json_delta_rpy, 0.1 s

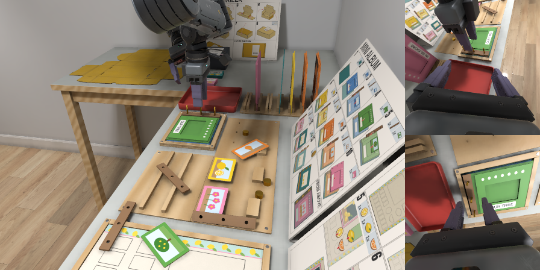R 296 -77 69, 0 0 -100, -64 -77 0, 43. L 324 57 107, -14 -82 -55, -82 41 -40, 94. Base. Camera -50 -876 463, 34 79 -52, 90 -43 -5

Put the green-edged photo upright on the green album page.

{"right": {"position": {"x": -11.0, "y": -17.1, "z": 1.0}, "rotation": {"roll": 0.0, "pitch": -0.1, "yaw": -1.7}, "grip": 0.70}}
